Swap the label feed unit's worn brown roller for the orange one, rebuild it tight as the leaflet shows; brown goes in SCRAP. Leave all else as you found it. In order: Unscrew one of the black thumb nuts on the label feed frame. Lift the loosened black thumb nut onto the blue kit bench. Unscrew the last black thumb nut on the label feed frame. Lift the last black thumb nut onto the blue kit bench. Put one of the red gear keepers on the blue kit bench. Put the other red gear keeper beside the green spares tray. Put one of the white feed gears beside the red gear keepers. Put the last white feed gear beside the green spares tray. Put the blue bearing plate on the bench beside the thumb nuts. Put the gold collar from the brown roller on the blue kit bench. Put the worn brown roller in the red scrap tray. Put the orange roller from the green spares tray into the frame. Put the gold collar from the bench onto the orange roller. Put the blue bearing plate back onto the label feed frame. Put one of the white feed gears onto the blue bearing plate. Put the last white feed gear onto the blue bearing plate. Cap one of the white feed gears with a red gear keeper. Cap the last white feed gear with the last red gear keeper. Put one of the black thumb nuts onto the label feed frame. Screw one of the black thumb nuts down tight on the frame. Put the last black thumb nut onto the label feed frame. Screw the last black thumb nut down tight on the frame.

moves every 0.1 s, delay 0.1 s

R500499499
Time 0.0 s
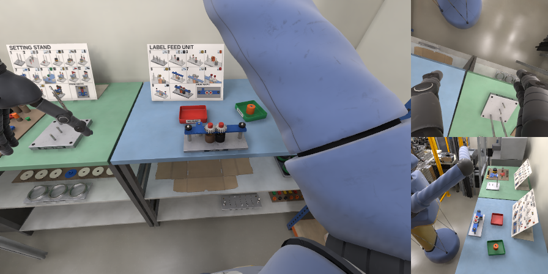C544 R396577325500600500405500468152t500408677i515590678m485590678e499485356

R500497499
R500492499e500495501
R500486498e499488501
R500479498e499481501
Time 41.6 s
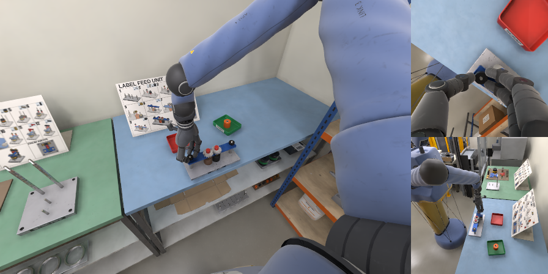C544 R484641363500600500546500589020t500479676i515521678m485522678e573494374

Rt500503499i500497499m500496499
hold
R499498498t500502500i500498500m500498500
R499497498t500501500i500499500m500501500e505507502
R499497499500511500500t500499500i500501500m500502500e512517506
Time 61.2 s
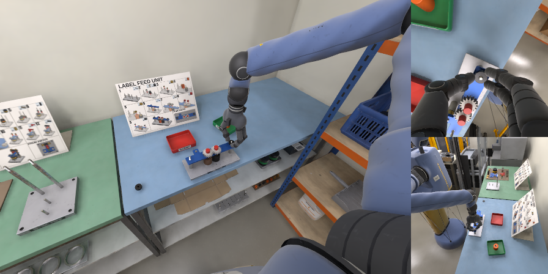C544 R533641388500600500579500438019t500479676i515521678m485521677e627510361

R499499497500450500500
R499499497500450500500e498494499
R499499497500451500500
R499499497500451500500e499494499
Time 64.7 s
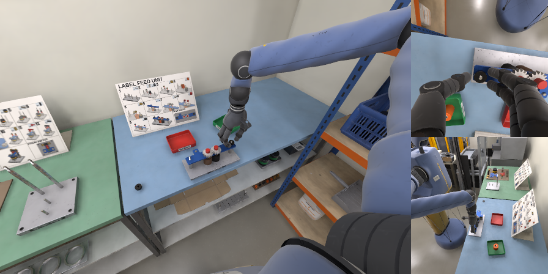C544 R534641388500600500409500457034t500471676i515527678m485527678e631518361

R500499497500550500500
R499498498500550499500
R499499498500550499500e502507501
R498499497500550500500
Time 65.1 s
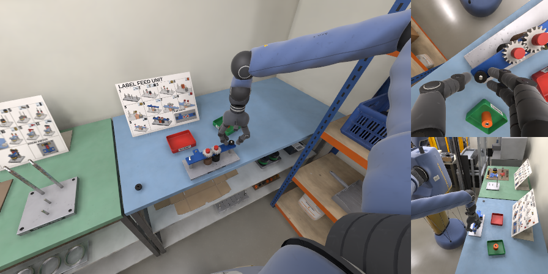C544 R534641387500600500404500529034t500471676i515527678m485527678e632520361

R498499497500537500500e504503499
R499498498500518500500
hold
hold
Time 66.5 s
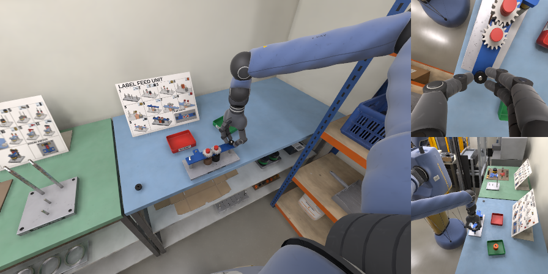C544 R534642387500600500431500573023t500477676i515521678m485522678e632521361

R500499499500462500500t500503498i500495498m500498499e501499499
R500499500500452500500t500504498
R499499500500450500500t500505498i500495498m500497499e500496499
R499499500500450500500t500506498i500494498m500497499
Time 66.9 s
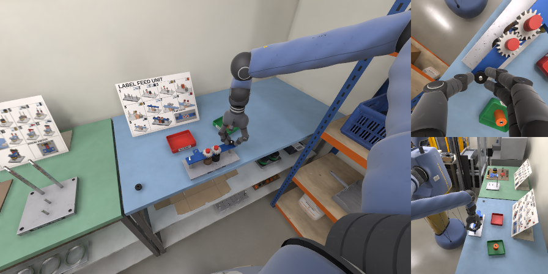C544 R534642387500600500406500534021t500477676i515520678m485521677e632520361

R499498500500449500500e498496500
R499498500500450500500t500507498
R499498500500450500500e498496500
R499498500501450500500m500497499
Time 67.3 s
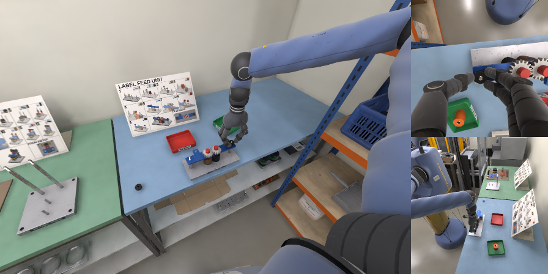C544 R534642388500600500407500463020t500478676i515520678m485520677e631518361

R498498500501450500500e497496500
R498498499500450500500
R498498499500450500500e497495500
R498498499500450500500
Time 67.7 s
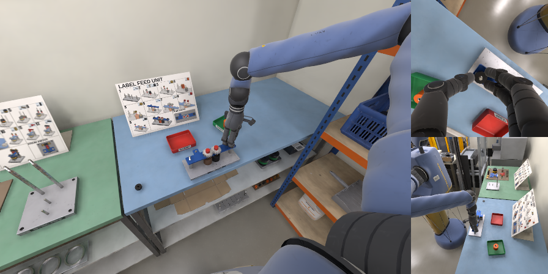C544 R534642388500600500455500411020t500478676i515520678m485520677e630516361

R498498499500450500500e498495500
R498499499500450500500
R498498498501450500500e498495499
R498498498501450500500
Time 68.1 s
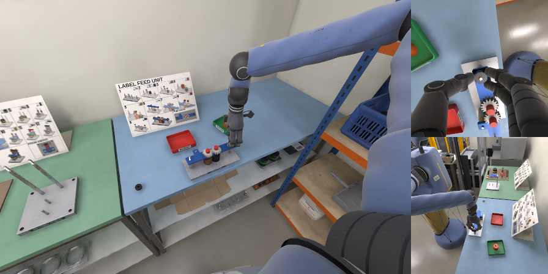C544 R533642388500600500526500403020t500478676i515520678m485521677e628513361

R498498498500450500500e499494499
R498498498500450500500
R498498498500450500500
R499499498500450500500e499496499
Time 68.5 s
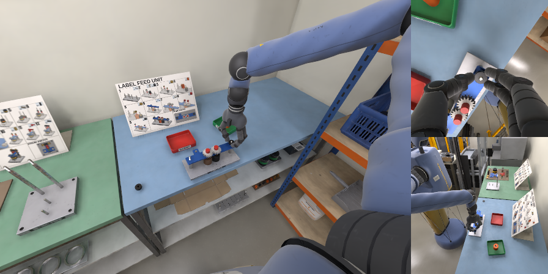C544 R533642388500600500584500445020t500479676i515521678m485521677e627510361

R499498498500450500500
R499498497500450500500e498494499
R499498498500450500500
R500498498500450500500e500495498
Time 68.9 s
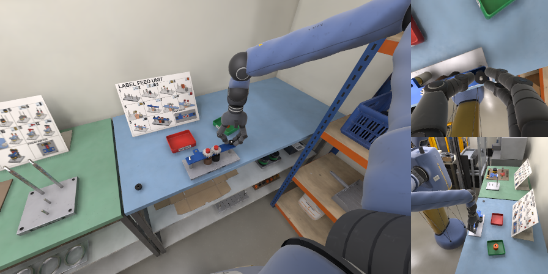C544 R533642387500600500599499515020t500479676i515521678m485521677e625508361

R500499498500464500500
R499498498500484500500
R499498499t500504499i500493498
Rt500503499i500494498m500497500
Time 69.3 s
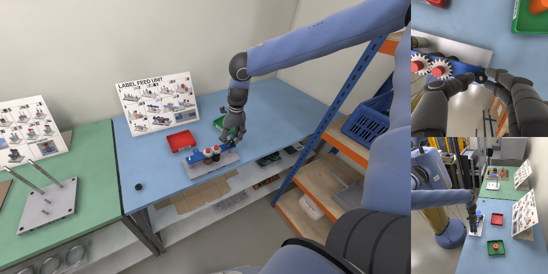C544 R533641387500600500579499561020t500479676i515521678m485521677e625505361

Rt500504499
Rt500505498i500493498m500496499
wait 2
Rt500504499i500495499m500497500
R499498499500503500500t500501500i500499500m500499500e508513501
R499497499500520500500t500499500i500501500m500501500e513521501
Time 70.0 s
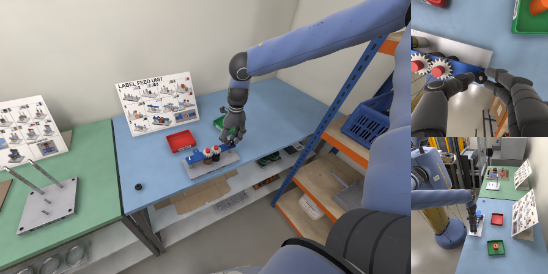C544 R533641387500600500579500561020t500478676i515520678m485521677e625506360

R499498500500539500500t500497500i500502500m500502500
R499498500500548500500t500496500i500504500m500503500e505511501
R498498499500550500500t500495500i500506500m500505500
R499498499500550500500m500505500e504507500
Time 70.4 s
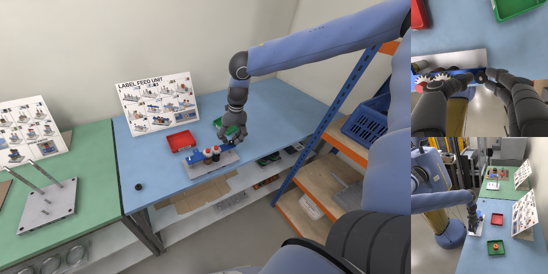C544 R533641388500600500598500519025t500476676i515523678m485524678e627512361

R500499500500550500500m500503500
R500499500500550500500t500499500
R500499499500550499500t500499500e502507501
R500498500500550499500
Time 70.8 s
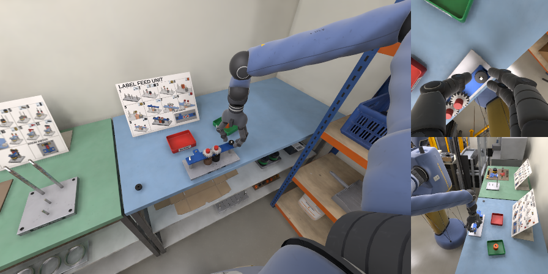C544 R533641388500600500586500449033t500472676i515527678m485528678e629515361

R500498500501550499500e503505500
R501499499501550500500
R500499499500550500500e505507499
R501498499500550500500
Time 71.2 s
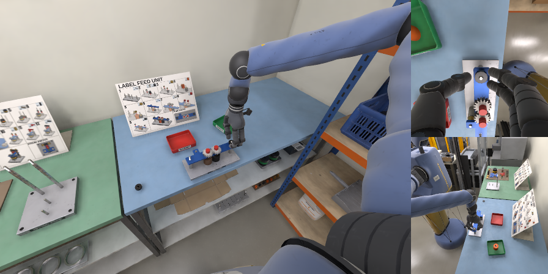C544 R533641388500600500530500405034t500471676i515528678m485528678e630517361

R500498499500549500500e505506499
R501499498500549500500
R500499498500548500500e501499499
R500499498500548499500
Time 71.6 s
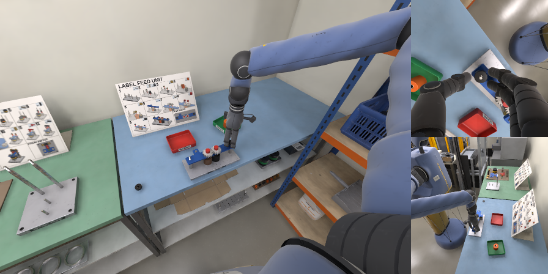C544 R534641388500600500459500409034t500471676i515528678m485528678e631519361

R500497498500549499500e501502500
R501498497500550500500
R500498498500550500500e504506499
R499499497500550500500
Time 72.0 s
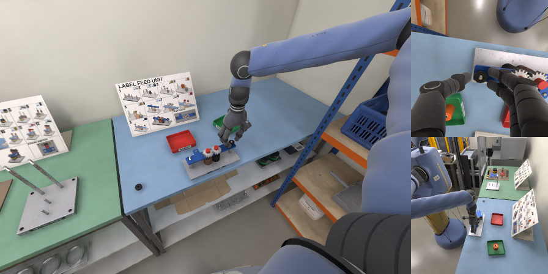C544 R534641388500600500409500457034t500471676i515528678m485528678e632519361

R498499497500550500500e502505500
R499499497500550500500
R499498498500550500500e504505499
R499499498500550500500
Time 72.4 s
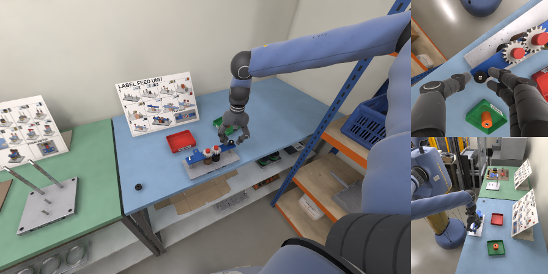C544 R534641387500600500404500529034t500471676i515528678m485528678e632521361

R499498498500537500500
R499499498500518500500
hold
hold
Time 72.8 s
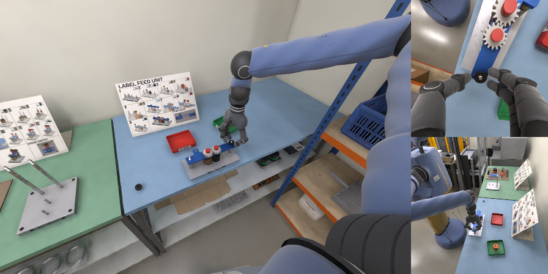C544 R534641387500600500431500572034t500471676i515528678m485528678e633523361

Ri500498500m500499500
Rt500504500i500494500m500495500
R500499499
R500500499t500504500i500494500m500495500
Rt500504500i500495500m500495500
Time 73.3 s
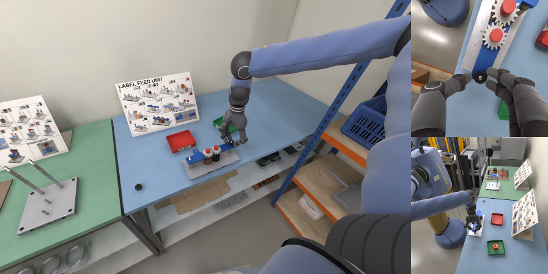C544 R534641387500600500431500573028t500474676i515523678m485524678e633523361

R499500498t500504501m500495500
R499500498500496500500t500504500i500499499
R500499499500480500500t500501499i500497499m500498499e498499500
R500499499500462500500t500504498i500495498m500496498
